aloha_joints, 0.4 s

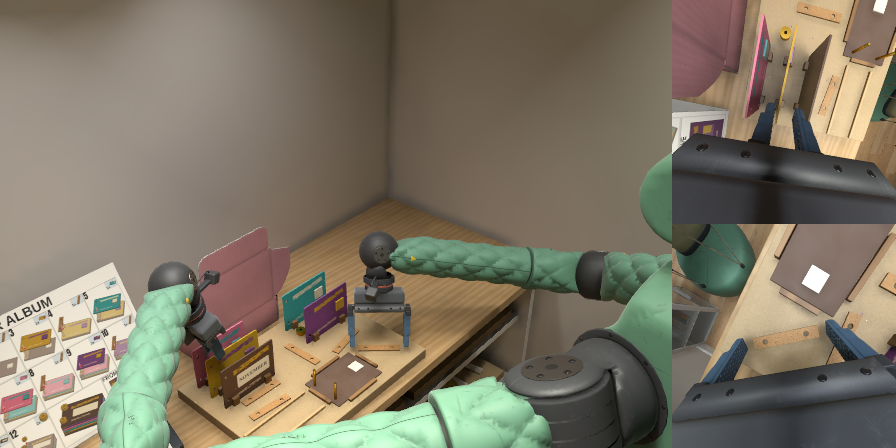R joints 58 17 -67 90 -101 99 -83, 723 98 869, -30 18 -94, 50 86 0, 110. L joints 67 69 -71 99 -85 75 -46, 773 468 971, 10 -32 -94, -95 -30 0, 26. Torso joints 716. Camera -368 818 1942, 75 -42 -51, -50 -87 -2
[1.172, 1.205, -1.234, 1.723, -1.476, 1.302, -0.808, 0.23, 1.007, 0.299, -1.162, 1.569, -1.769, 1.720, -1.452, 1.00, 0.716]

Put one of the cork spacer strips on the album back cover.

[1.172, 1.205, -1.234, 1.723, -1.476, 1.302, -0.808, 0.23, 1.001, 0.299, -1.168, 1.563, -1.776, 1.712, -1.458, 1.00, 0.716]
